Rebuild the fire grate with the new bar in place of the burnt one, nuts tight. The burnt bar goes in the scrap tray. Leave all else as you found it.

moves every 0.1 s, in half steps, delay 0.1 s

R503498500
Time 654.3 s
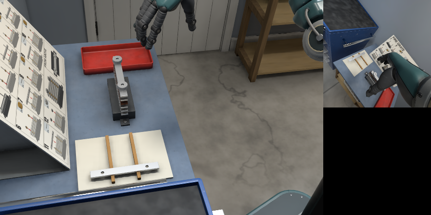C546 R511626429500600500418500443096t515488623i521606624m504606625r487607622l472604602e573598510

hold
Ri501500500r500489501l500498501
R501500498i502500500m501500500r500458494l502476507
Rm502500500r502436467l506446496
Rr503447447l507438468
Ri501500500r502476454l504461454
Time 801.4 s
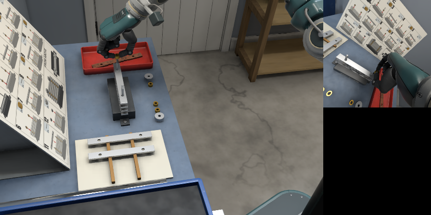C546 R477670461500600499402500479002t518534606i518557608m506545563r490542556l478542551e569610513

R503506500
R503508500
R503510500
R504512498
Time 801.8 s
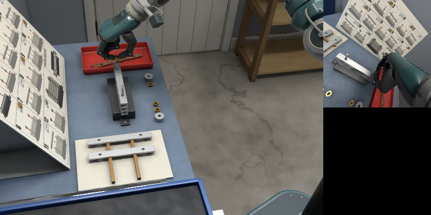C546 R477672461500600499402500479002t518534606i518557608m506545563r490542556l478542551e569611513

R504510498
R501510498
R501510498
R503512500
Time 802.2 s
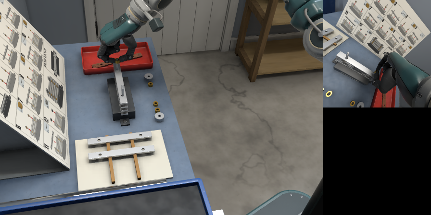C546 R477674461500600499402500479002t517534606i518557608m506545563r490542556l478542551e568611513

R503510500
R503510500
R501510498
R501512498
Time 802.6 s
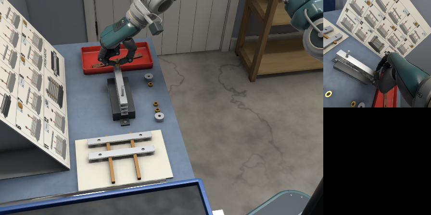C546 R477677461500600499402500479002t517534606i518557608m506545563r490542556l478542551e568611513

R503510500
R503510500
R503510500
R501510498
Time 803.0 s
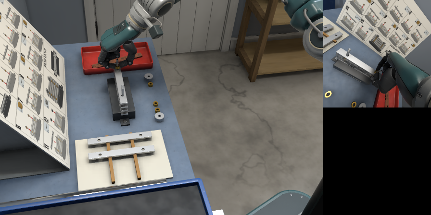C546 R477679461500600499402500479002t517534606i518557608m506545563r490542556l478542551e568612513

R501506498
Rt500504499i501495498
Rt500501500i500499500
Rt500499500i500501500
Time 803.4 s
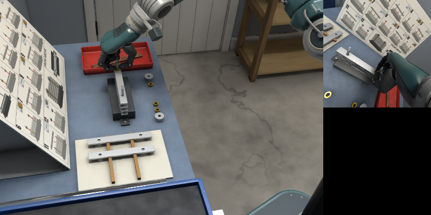C546 R477680461500600499402500479002t517534606i518558608m506545563r490542556l478542551e567612513

Rt500498500i500502500
Rt500497500i500502500
Rt500497500i500503499
Rt500493500i499508499m500499503r500499502l500499502
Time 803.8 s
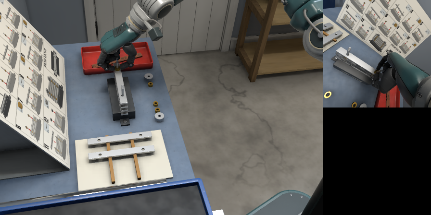C546 R477680461500600499402500479007t517531606i518560608m506545563r490542556l478542551e567612513

Rt500495500m500499507r500499504l500499503
R504500498t500497500m500498507l501497504
Rm500500506r500499506l501499505
Rm500500505
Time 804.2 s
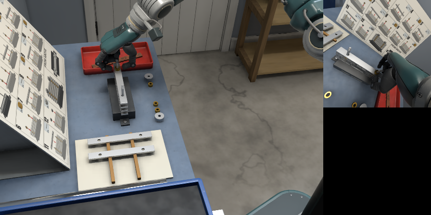C546 R477680461500600499402500479014t517526606i517567607m506543570r490541561l479539555e567612513

Rr500499504l500500503
Rr500500502
Rr500500502l500500502
hold
R501492498
R501476498r500500501
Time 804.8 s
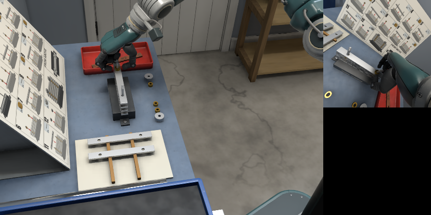C546 R477680461500600499402500479014t517526606i517567607m506543574r490540565l478539559e567612513

R503458500
R503450500
R512452494
R534462481
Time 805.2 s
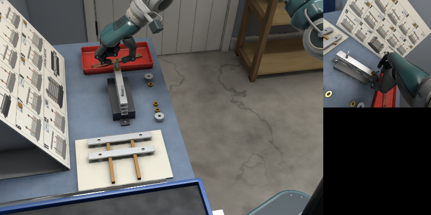C546 R477672461500600499402500479014t517526606i517567607m506543574r490540566l478540559e569610513

R561472466
R585486451
R595504447
R591528449
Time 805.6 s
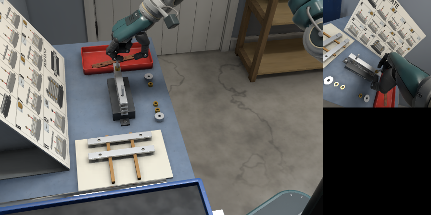C546 R491668453500600499402499479014t517526606i517567607m506543574r490540566l478540559e577604514

R573554460
R547584475
R525598487
R510588493
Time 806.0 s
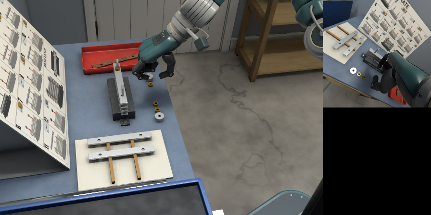C546 R504681446500600499402500479014t517526606i517567607m506543574r490540566l478540559e575605514

R505566496
R501544498
R503528500
R503514500
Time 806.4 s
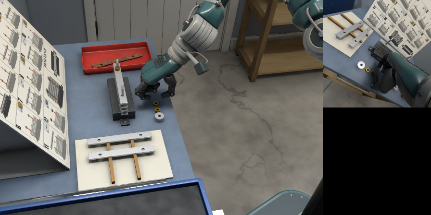C546 R505694446500600499402500479014t517526606i517567607m506543574r490540566l478540559e571610514

hold
hold
R501506498
R500516500
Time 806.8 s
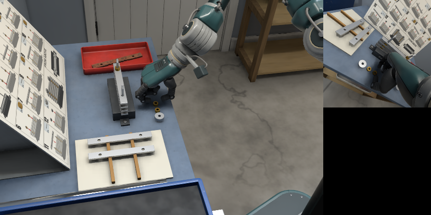C546 R505695446500600499402500479014t517526606i517567607m506543574r490540566l478540559e570611514

R500518500
R501514498
hold
hold
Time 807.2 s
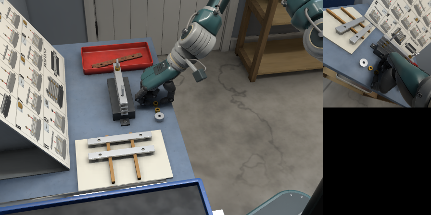C546 R505699446500600499402500479014t517526606i517567607m506543574r490540566l478540559e569612514

hold
Rt500505500i500495500
hold
hold
Rt500502500i500495500
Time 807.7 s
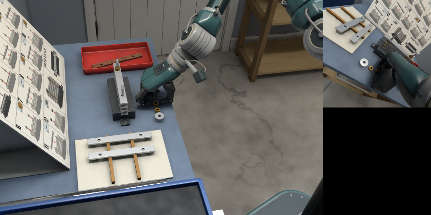C546 R505699446500600499402500479008t517530606i518563608m506543574r490540566l478540559e569612514

Rt500501500i500495500
Rt500502500i501495500
Rt500503500i501495500
Rt500504500i501495500
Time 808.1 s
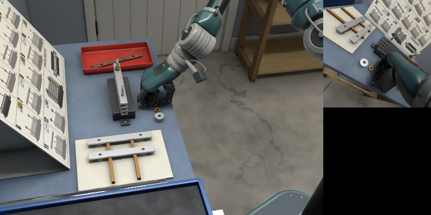C546 R505698446500600499402500479004t517532607i518558608m506543574r490540566l478540559e569612514

Rt500500499i500499499
Rt500502498i500497498m500500499r500500498l501500499
Rt501505497i501495496m500500497r500500497l501500497
Rt501506497i501494497
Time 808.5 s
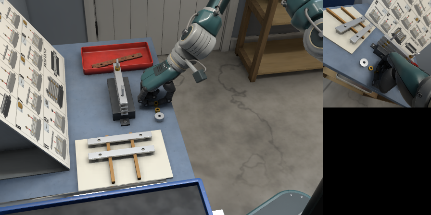C546 R505698446500600499402500479002t517533606i518557608m506543573r490540565l479540559e569612514

R501500498t501507497i501493496m500500497r500500497
Ri501492496m500500497r500500497l500500498
Rm500500497l500500498
Rm500500497r500500497l500501498
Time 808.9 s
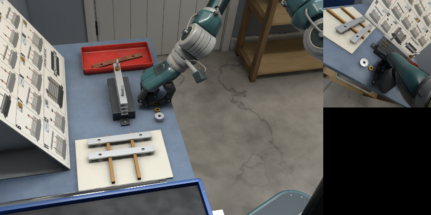C546 R505698446500600499402500479002t518534606i518557608m507543569r490540562l479540556e569612514

hold
Rm500500497r500501497l500501498
hold
R503488500
R503468500m500501498r500501498l500501498
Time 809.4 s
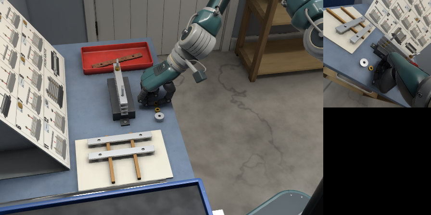C546 R505698446500600499402500479002t518534606i518557608m507543565r490541558l479541553e569612514

R501442498
R502422497
R498408496m500501499r499501499
R492400494e527476501
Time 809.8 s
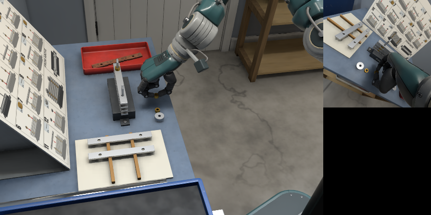C546 R505686446500600499402500479002t518534606i518557608m507544564r490541556l478542551e575605514

R475406486
R454422475
R431450465
R417480457
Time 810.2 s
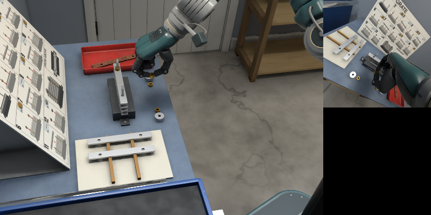C546 R497668443500600499402500479002t518534606i518557608m507545563r490542556l478542551e570609513

R423504462
R448516473
R474514485
R492506494
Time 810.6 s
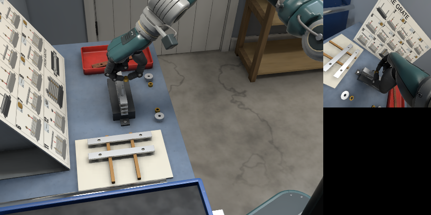C546 R483669436501600499402500479002t518534606i518557608m507545563r490542556l478542551e556624509

hold
hold
hold
hold
R502502497
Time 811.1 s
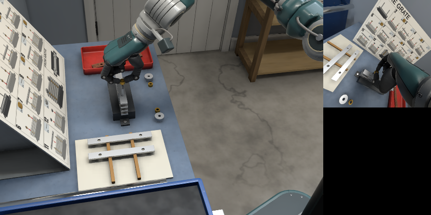C546 R483669436500600499402500479002t518534606i518557608m507545563r490542556l478542551e556625509

R502506497
R504510498
R503510500
R503510500
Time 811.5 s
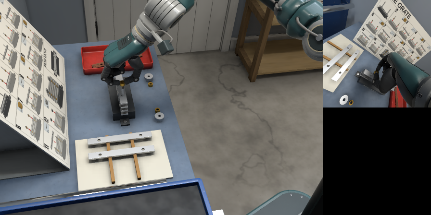C546 R483671436500600499402500479002t518534606i518557608m507545563r490542556l478542551e556625509

R503510500
R503510500
R501510498
R501510498
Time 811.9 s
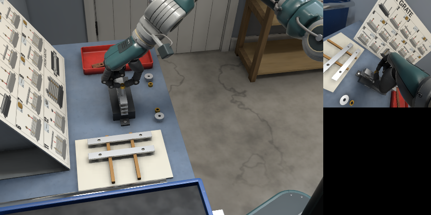C546 R483673436500600499402500479002t518534606i518557608m507545563r490542556l478542551e556625509

R503510500
R503510500
R504510498
R502510497
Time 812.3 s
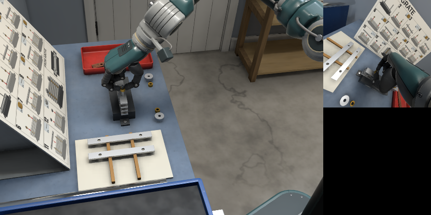C546 R483676436500600499402500479002t518534606i518557608m507545563r490542556l478542551e556625509

R501510498
R503510500t500506497i502492495r500501500
R503510500
R503510500
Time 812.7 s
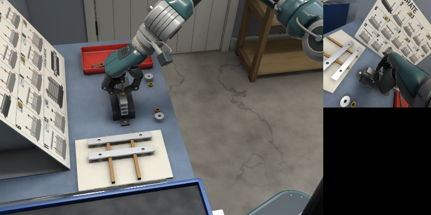C546 R483678436500600499402500479002t518534606i519557608m507545563r490542556l478542551e556625509

hold
R501504498t500504498i501494497
Rt500501499i500498499
Rt500499500i500501500
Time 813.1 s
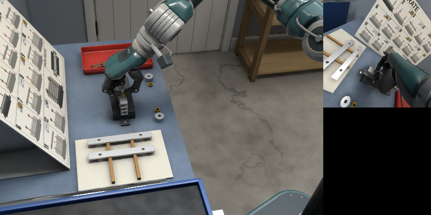C546 R483680435500600499402500479002t518534606i519557608m507545563r490543556l478542551e555625509

R503498500t500498500i500502500
Rt500497500i500502500
Rt500497500i500503500
Rt500494500i499507500m500499502r500499502l500499501
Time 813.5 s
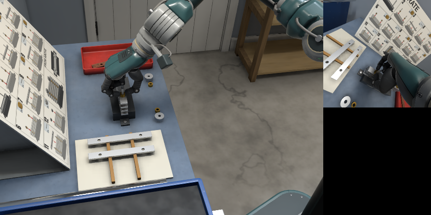C546 R483680436500600499402500479006t518531606i519559608m507545563r490543556l478542551e555625509

Ri498508499m500499506r500497503l501498503
Rr500498506l501497504
Rt499499500i499503500m500500506r500499504l501499505
Rm500500506r500500503
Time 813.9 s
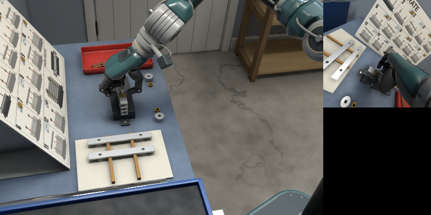C546 R483680436500600499402500479014t518526606i517567607m507544568r490540560l479539554e555625509

Rr500500502l500499503
Rr500500502l500500502
Rr500500502l500500502
Rr500500502
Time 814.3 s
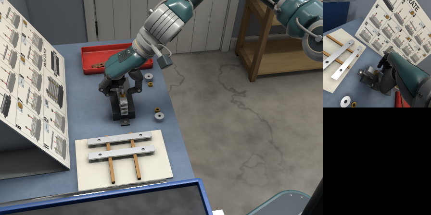C546 R483680436500600499402500479015t517526606i517568608m507544574r490540564l478539559e555625509

R503494500r500500502
R503480500r500500502
R502464497
R502454497
R502450497
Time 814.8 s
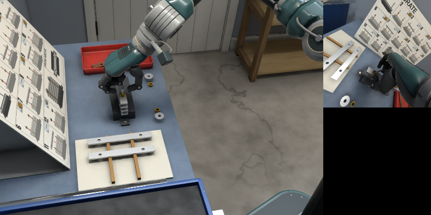C546 R483675435500600499402500479015t517526606i517568608m507544574r490540566l478539559e556625509

R504448485
R503452472
R502468464501500498500
R503484467
